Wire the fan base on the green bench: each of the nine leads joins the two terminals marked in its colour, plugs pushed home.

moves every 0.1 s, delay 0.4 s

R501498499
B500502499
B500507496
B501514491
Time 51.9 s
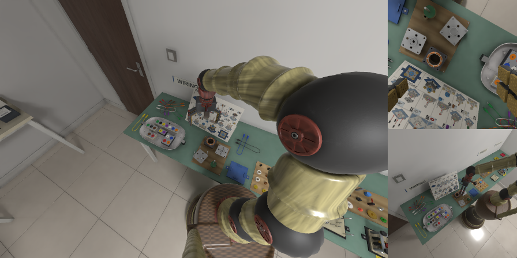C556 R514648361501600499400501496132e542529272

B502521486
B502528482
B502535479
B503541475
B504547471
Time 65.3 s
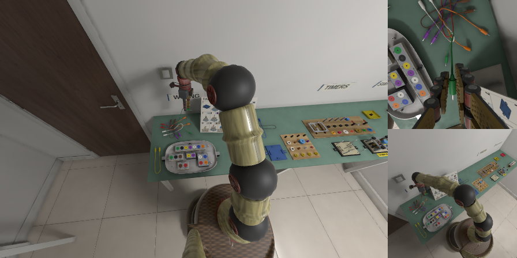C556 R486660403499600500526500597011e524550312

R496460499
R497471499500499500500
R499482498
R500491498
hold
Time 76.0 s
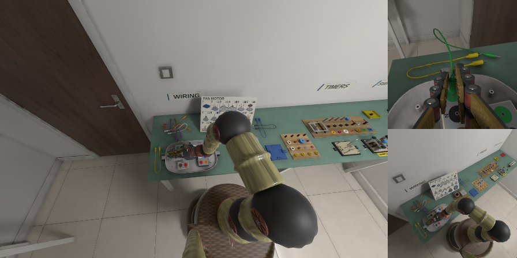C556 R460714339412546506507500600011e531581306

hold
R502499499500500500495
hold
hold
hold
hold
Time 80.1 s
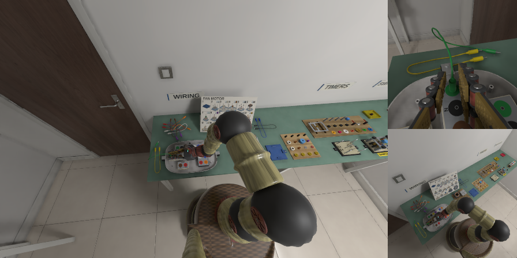C556 R462715338412547506507500600021e531582307

R479499488501482484500
R475501494502478481500
R475501505503478481500
R478501514504480483500
R479500519505482485500
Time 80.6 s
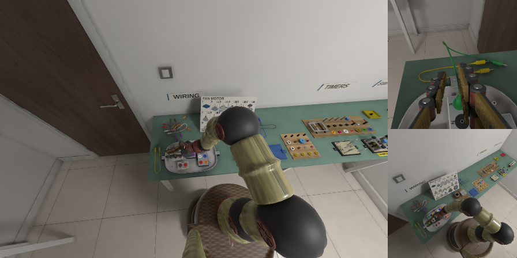C556 R458705335417556496495500600021e530570301

R479501520507481485500
R477501524510477482500
R475501529513474480500
R475501535517472480500
R479502536519472481500
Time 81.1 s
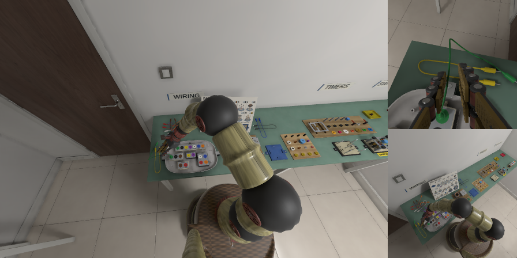C556 R445707340444579475460500591021e517565305

R483501534519474484500
R487500530517477488500
R491501523514482492500
R495503516511486494500
R498507509507492497500
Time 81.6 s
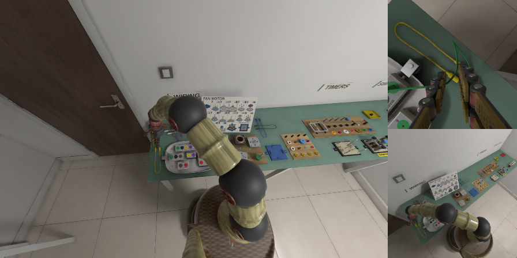C556 R433708357486597482422500562021e498570309

R500509503
R502507499
hold
hold
hold
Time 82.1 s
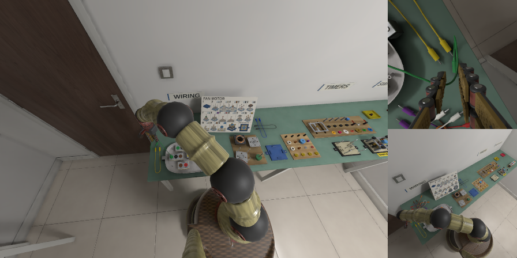C556 R429711367500600499409500541021e489575309

hold
R500491500500501500500
R499485500501502500500
R498482501501503500500
R499487500500503500500
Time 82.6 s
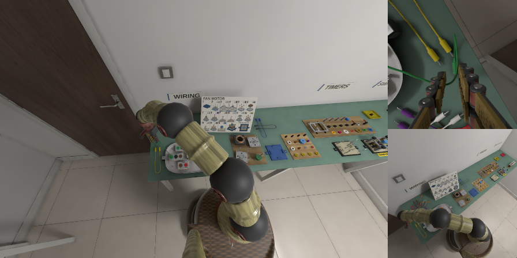C556 R429713367500600500409500541021e488576309

R499496501500502500500
R500505500500501500500
R501506499
R501501499
hold
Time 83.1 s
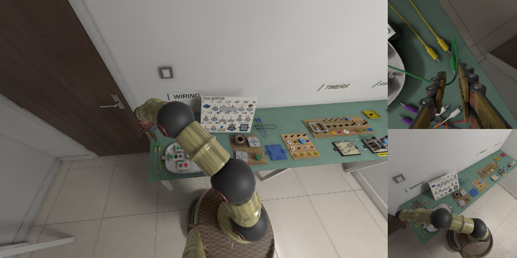C556 R428707368500600500410500544021e489574308

hold
hold
hold
R500505498500499500500
R499512496500498500500
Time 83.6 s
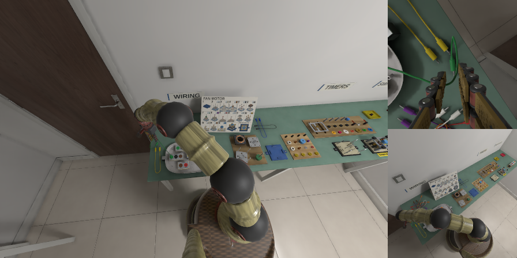C556 R428709368500600500411500545021e489575309

R497523493500497500500
R496530492500496500500
R498532493500497500500
R500526497
R501517499
R501511499
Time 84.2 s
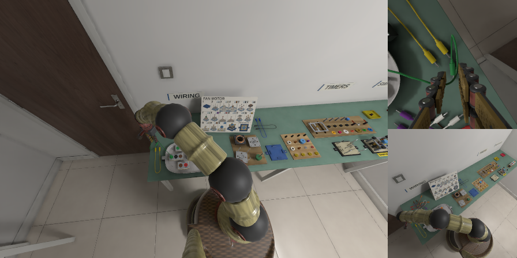C556 R427714367500600500410500543021e487578309

R501505499
hold
hold
hold
hold
